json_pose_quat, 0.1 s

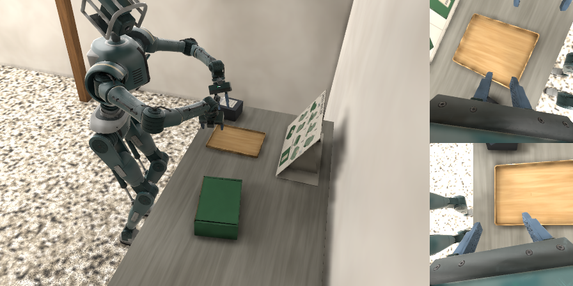R 483 -82 131, 1 47 -88, 100 1 2, 80. L 518 92 142, 26 -43 -86, -96 -4 -27, 35. Base. Camera 653 -1479 1136, -9 78 -62, 99 13 2
{"right": {"position": [0.483, -0.082, 0.131], "rotation": [0.166, -0.682, -0.690, -0.177], "gripper": 0.080}, "left": {"position": [0.518, 0.092, 0.142], "rotation": [0.059, 0.674, -0.690, 0.256], "gripper": 0.035}, "base": [0.000, 0.000, 0.000]}

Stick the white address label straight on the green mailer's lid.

{"left": {"position": [0.505, 0.109, 0.142], "rotation": [-0.041, 0.643, -0.689, 0.333], "gripper": 0.028}}
